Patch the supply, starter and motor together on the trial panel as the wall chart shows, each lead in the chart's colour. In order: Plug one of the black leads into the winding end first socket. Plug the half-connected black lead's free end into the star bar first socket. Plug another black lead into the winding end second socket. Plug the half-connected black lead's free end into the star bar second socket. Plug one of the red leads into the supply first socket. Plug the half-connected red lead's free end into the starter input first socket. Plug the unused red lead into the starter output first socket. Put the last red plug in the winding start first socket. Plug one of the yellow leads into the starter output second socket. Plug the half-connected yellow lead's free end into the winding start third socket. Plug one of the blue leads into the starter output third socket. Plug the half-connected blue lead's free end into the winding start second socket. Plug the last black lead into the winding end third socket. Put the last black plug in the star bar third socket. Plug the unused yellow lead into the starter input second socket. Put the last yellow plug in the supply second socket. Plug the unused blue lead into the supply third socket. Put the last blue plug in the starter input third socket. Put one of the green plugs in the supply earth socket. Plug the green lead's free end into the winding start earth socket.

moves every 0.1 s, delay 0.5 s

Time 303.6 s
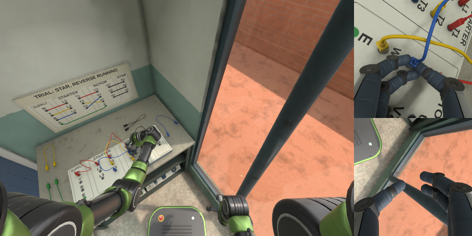C553 R557714273506590543516457589023t500479645i512520647m488520646e558634182 L424718347451582469419472552000t500509644i512489644m488504640e451654274 E500553

L499507497t500485493i500515495m500504498
L500503498t500501500i500501500m500501500
L501502498t500502500i500499500m500499500
Lt500502500i500497500m500497500
Lt500502500i500497500m500495501
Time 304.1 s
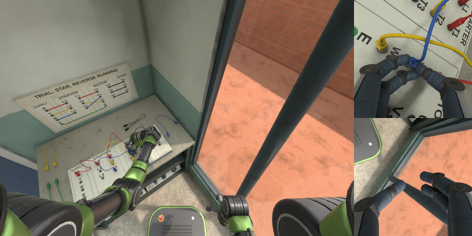C552 R557714273506590543516457589023t500479645i512520647m488520646e558634182 L424719347451582469419472552000t500508643i512488646m488504640e451653275 E500553

Lt500505501i500494500m500486503
L500497499t500507501i500493500m500483505
L500495499t500507501i500496500m500484504
L500493500i500500501m500489504
L501491500m500491503
L504486502m500495502
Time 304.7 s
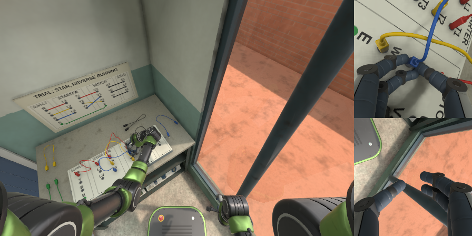C553 R557714273506590543516457589023t500479645i512520647m488520646e559634181 L425719346452582469419472552002t500512644i512485646m488502640e452654273 E500553

L507481503
L511471506
L515464509
L517458511
L518457511500499499500
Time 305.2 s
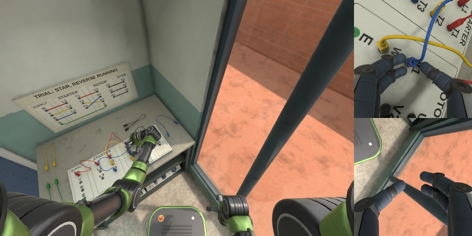C553 R557714273506590543516457589023t500479645i512520647m488520646e559634181 L425717347452582469419472552021t500519645i512481647m488482646e452654273 E500553

L516464507500496495500
L511473503500491490500
L502479503500485483500
L492478506502479478500
L478471514507473473500
